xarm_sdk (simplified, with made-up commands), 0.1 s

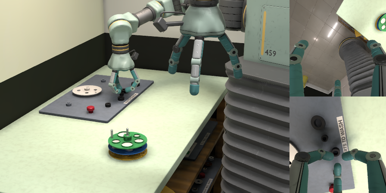R 182 -599 842, 0 1 -100, 31 95 1, 22, tips 0 -19 133, 17 9 133, -16 9 133. L 517 44 1122, 0 0 -100, 0 -100 0, 142, tips 0 82 147, 71 -41 147, -71 -41 147. Base. Camera 1269 656 1430, -65 -68 -34, -72 69 -1
right.set_servo_cartesian([181.5, -599.0, 841.9, 179.7, -0.2, 162.2])
right.set_gripper_position(129)
right.move_thumb(0.0, -18.7, 133.2)
right.move_index(16.6, 9.4, 132.8)
right.move_middle(-16.3, 9.0, 132.6)
left.set_servo_cartesian([517.3, 44.3, 1121.7, -179.9, 0.1, 0.1])
left.set_gripper_position(850)
left.move_thumb(0.0, 82.0, 146.6)
left.move_index(71.1, -41.0, 146.5)
left.move_middle(-71.1, -41.0, 146.5)
base.move(0.0, 0.0, 0.0)

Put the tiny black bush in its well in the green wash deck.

right.set_servo_cartesian([152.8, -635.4, 838.3, 180.0, 0.0, 164.7])
right.move_thumb(0.0, -18.6, 133.2)
right.move_index(16.5, 10.0, 132.3)
right.move_middle(-16.6, 9.1, 132.8)
left.set_servo_cartesian([517.2, 44.3, 1121.7, -179.9, 0.1, 0.1])
base.move(-0.1, -0.1, 0.0)
